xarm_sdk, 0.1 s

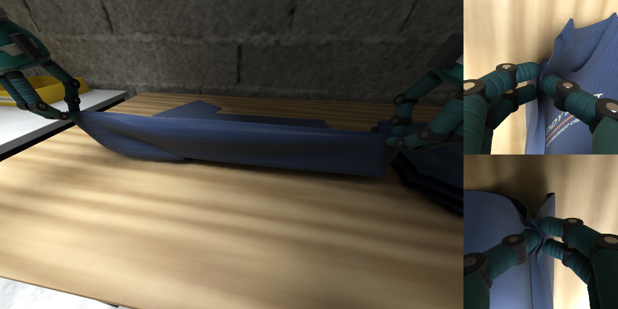R 431 -246 126, 21 -1 -98, -98 7 -21, 0, tips 0 -9 144, 12 8 145, -12 8 145. L 480 378 126, 21 -2 -98, 98 -7 21, 1, tips 0 9 143, 12 -9 145, -12 -9 145. Base. Head 5 38. Camera 194 7 255, 79 7 -61, 9 -100 0
right.set_servo_cartesian([431.3, -245.6, 125.5, -167.9, 0.5, -93.8])
right.set_gripper_position(0)
right.move_thumb(0.0, -9.2, 143.6)
right.move_index(11.5, 7.6, 144.8)
right.move_middle(-11.5, 8.1, 144.8)
left.set_servo_cartesian([480.3, 377.7, 126.0, 168.1, 0.2, 85.8])
left.set_gripper_position(4)
left.move_thumb(0.0, 8.5, 142.8)
left.move_index(11.5, -9.5, 144.8)
left.move_middle(-11.5, -9.0, 144.8)
base.move(0.0, 0.0, 0.0)
head.move(4.9, 37.9)

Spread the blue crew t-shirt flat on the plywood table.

right.set_servo_cartesian([425.3, -245.2, 120.5, -167.9, 0.5, -93.9])
right.move_thumb(0.0, 9.8, 133.3)
right.move_index(11.5, -6.1, 138.6)
right.move_middle(-11.5, -5.6, 138.6)
left.set_servo_cartesian([473.2, 378.1, 122.0, 168.1, 0.2, 85.8])
left.set_gripper_position(0)
left.move_thumb(0.0, -7.8, 134.2)
left.move_index(11.5, 5.3, 137.9)
left.move_middle(-11.5, 4.2, 138.5)
head.move(4.7, 37.9)
